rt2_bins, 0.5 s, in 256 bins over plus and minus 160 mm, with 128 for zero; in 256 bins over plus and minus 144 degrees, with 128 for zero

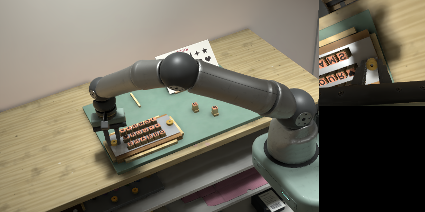R 509 -353 59, 0 0 -100, 96 -27 0, 22. Base. Camera 726 836 1107, -25 -75 -61, -91 40 -12

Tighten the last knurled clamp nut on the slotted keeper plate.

0 127 129 128 128 128 73 222 128 128 128
